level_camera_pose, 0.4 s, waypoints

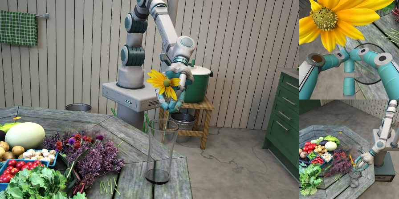R 104 321 906, -17 61 -78, -35 70 62, 1, tips 0 -9 178, 10 6 178, -9 6 178. Camera 1365, 3 32 95, 100 -10 0
R526580477483561422465570562001t500500500i500500500m500500500

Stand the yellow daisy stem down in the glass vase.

R526590478484562423466570563000t501506497i489493493m508498496
